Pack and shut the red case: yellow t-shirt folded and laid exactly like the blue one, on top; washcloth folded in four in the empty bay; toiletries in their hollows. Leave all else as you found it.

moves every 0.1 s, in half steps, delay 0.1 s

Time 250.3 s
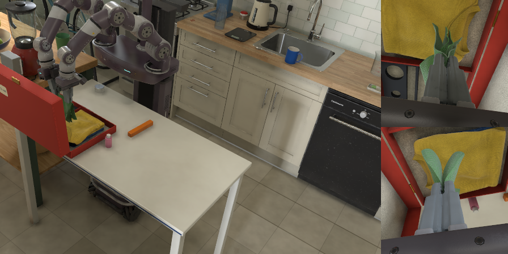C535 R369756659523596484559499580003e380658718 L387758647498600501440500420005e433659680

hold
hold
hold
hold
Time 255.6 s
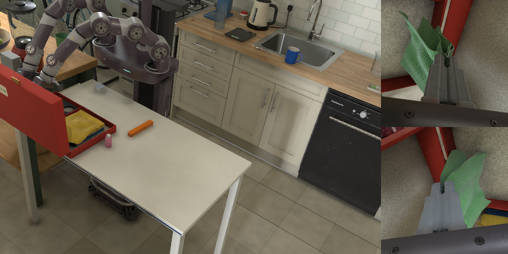C535 R325772669482586452557549565003e367671731 L343774658461586467454450426005e415678694

R489504488 L489504488
R496508493503500503500 L495506491
R501512499503500500500 L501510499503500497500
R507516504506500497500 L506518506507502496500
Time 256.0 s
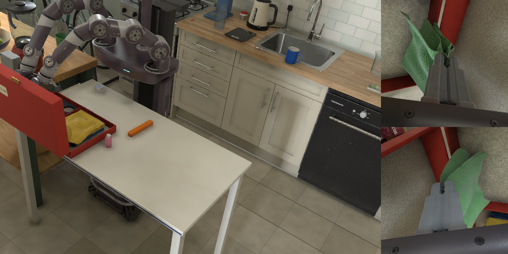C535 R322774667481586453557549566003e365672728 L340775656461586467454451426005e414680693

R510520510509498495500 L508522509509502495500
R510520510510498493500 L510520510510502493500
R512516516512498492500 L514516514512502492500
R518512522512498492500 L518514522512502492500
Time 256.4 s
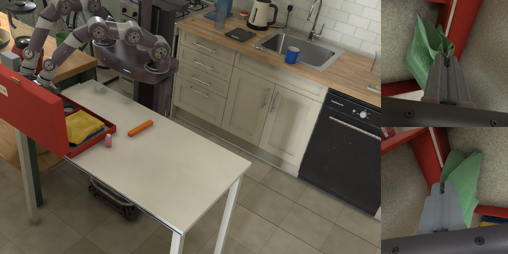C535 R323778669484589458559543569003e363673725 L341779657464589473451457424005e412683691

R521510525510498493500 L521510525510502493500
R521512527510498493500 L522510526510502493500
R519512526510498493500 L521514525510502493500
R519516523510498493500 L516516523510502493500
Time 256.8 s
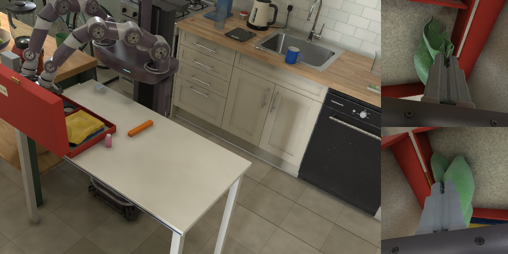C535 R327781673490593465560534573003e361672724 L345782662469593480448466422005e412683691

R517518520510498493500 L517516520510502493500
R515516519509498495500 L515518519509502495500
R518518519509498495500 L517520517509500495500
R517518517509500495500 L515520519509500495500
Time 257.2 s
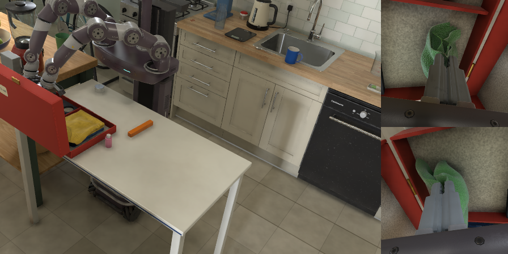C535 R330785678495596471560526576003e360673723 L348786666474596487446474420005e412684691

R515520519507500493500 L515518519509502495500
R515520519506498494500 L515518516509502495500
R514518517507498496500 L515520516507502496500
R515518516507498496500 L515518516507502496500
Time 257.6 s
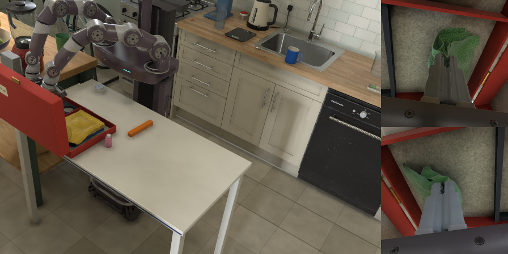C535 R332789681500597476561519577003e359675722 L350791670478597493444481419005e411686691

R514518514507500496500 L514518517506500494500
R514516514504500496500 L511516514506500494500
R514516514504498496500 L511516514506502497500
R511516514506498497500 L512516513506502497500
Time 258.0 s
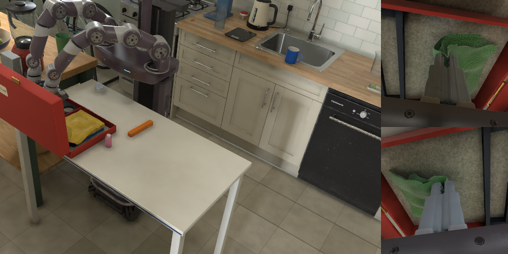C535 R335794684503598481561513578003e358677721 L353795673481598497443487419005e410689691

R511516514506500497500 L512516513506500497500
R511514512504500496500 L511514512504500496500
R511514512504498496500 L510514510503500497500
R510512510 L510512510503500497500
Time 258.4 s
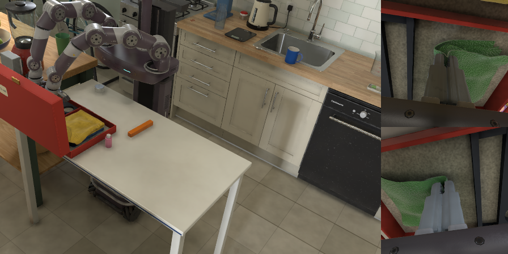C535 R337797687506599484560509579003e357680721 L355799676484599501442491419005e410691691

R506506506503500500500
hold
L503498500
hold
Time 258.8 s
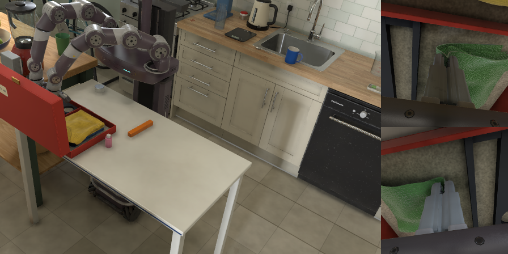C535 R338799688507599486560507580003e357681720 L356801677485599502442493419005e410692691

R504496502500500500520 L503498500501500501519
R506492503 L503492503501502501500
R506484503500500500513 L506486506500502500512
R504474504501498501500 L507476504500500497500
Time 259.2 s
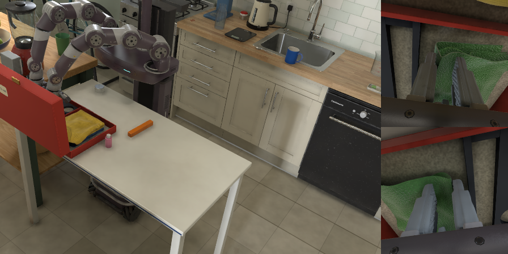C535 R338799689507599486560507580023e357681720 L356800677484599503442493419024e410692691

R504466504503498503506 L506468503500500494505
R506464503504500502500 L506462503500500494500
R506466503506502503506 L506464503499500496505
R507472507507504502500 L507466502499498496500
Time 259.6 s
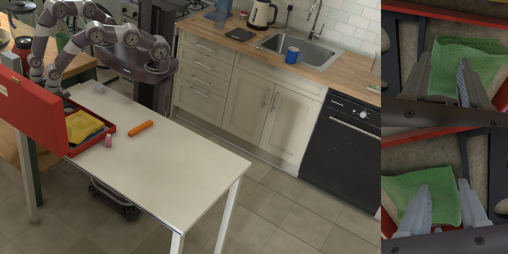C535 R339793689506599488559506580036e359675721 L356795678487599503441495419036e411687692

R508476509506508500506 L513470502499496493505
R511478509504514499500 L516470499499492493500
R514478512504518499505 L520470498500488494504
R517480515506524500500 L524470493500486494500
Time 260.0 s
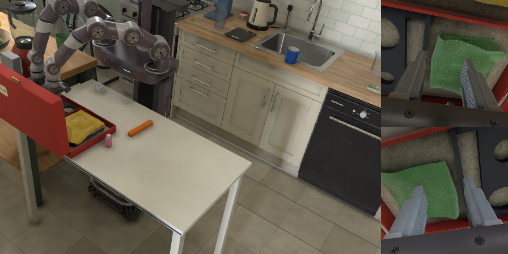C535 R340788691505600492564503576048e361671722 L358788678491600501444496417046e412683693

R518482516506528500505 L526472492502484493504
R519482517506532500500 L527472491502480493500
R519482517504534499505 L533474491500478494503
R521482519504536499500 L534474489499478496500
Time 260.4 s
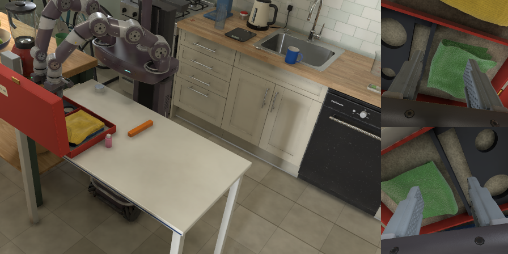C535 R343784694504600494578501562058e364666723 L363782676496600501454499411054e414677692

R521482519504538499504 L534476489500478494500
R519484517504536499500 L534478489502476496500
R518484516506536500505 L533480488500476497504
R519484515506534500500 L533482488500478497500
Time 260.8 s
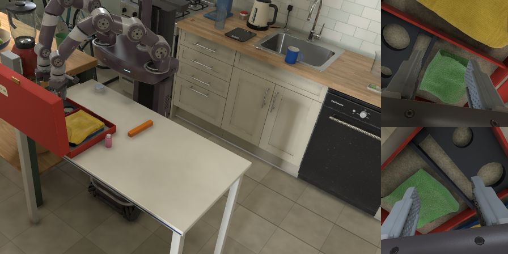C535 R347781698503600496592498539067e367662725 L370777674499600501470500405057e418671691

R519484515503530500504 L533484491499480499500
R518484513501530501500 L533486491500480500500
R517482512501530501503 L533486491500478500504
R517482509501528501500 L534488489501478499500
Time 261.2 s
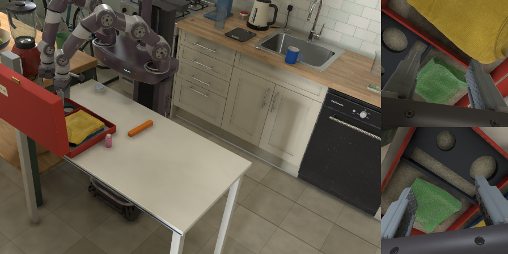C535 R350778701502600498599498515076e370658727 L376774671499600500486500401061e422666690

R518486510503528500504 L534488489500480500500
R518486510503528500500 L533488491500480500500
R517486509501526501503 L536490491500480500503
R515486507500526500500 L536490491500480500500
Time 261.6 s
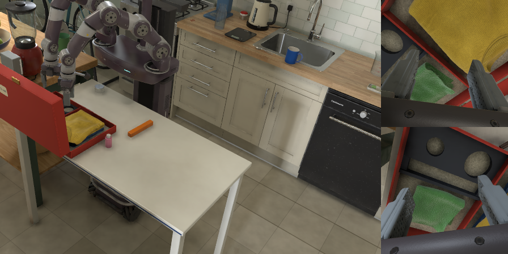C535 R354775703501600499600498494083e373655729 L383772669499600500501500400065e426662689

R515486510500526500500 L534490489500480500500
R515486510501524501500 L534492489501480499500
R515488507503524500504 L533494491501480499500
R515490505501524499500 L533494491500480500500
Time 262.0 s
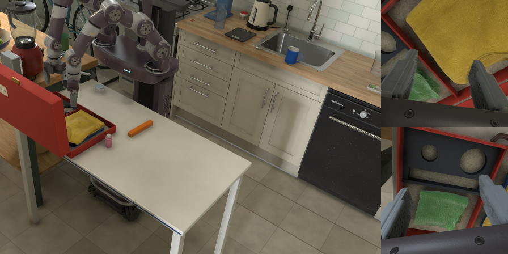C535 R357772704500600499597499475086e375652730 L390770667499600501516501401068e430659688

R514490506500522500500 L531494489499482499503
R515490507500522500500 L533496491499482499500
R514490506501520501504 L530496491500482500500
R513490505501520501500 L528498492500484500500
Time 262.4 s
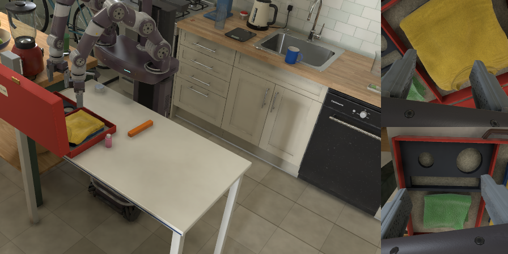C535 R359770705501600499591499459090e377650731 L396769664500600500530500405071e433656687

R513492505500518500500 L527498494500486500500
L518498496500490500500
hold
R501498501500500500500
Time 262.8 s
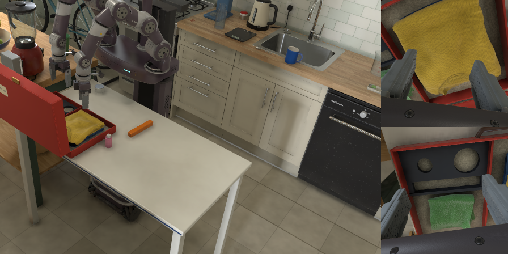C535 R362769706500600500586500448094e379649732 L401769663499600500540501408071e436655686

hold
hold
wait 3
R500498503
hold
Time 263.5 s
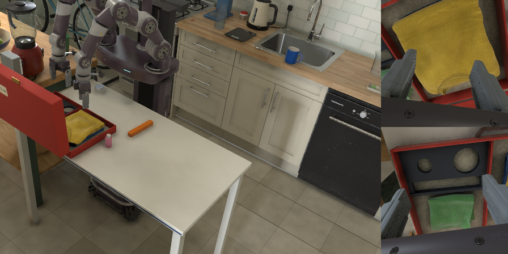C535 R361769706500600500586500448094e379649732 L401769663500600500540500408071e436655686

hold
hold
B496502500
B485507500
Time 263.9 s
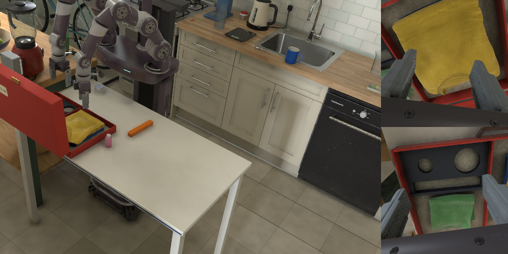C535 R361769706500600500586500448094e379649732 L401769663500600500540500408071e436655686

B471514499
B459519499
B455521499
B458520500
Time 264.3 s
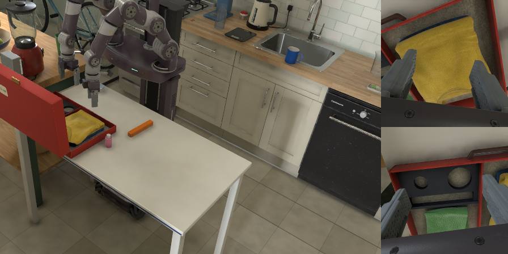C535 R374769714500600500585500448094e390649739 L414769670500600500540500408071e447654692

R497502497 B468515500
B483508500
B496502494
B502499482
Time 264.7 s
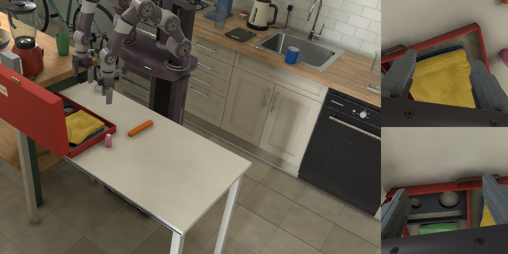C535 R386768720500600499585500448094e403649745 L426768677499600500540500408071e460655699

B502499466
B501499452
B500499441
B500499433
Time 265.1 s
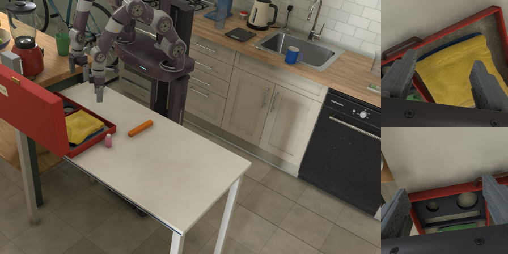C535 R379769730500600500579500439094e400649752 L414769682500600500529500404071e453655700

B500499429
B501499429
B501499434
B501499442
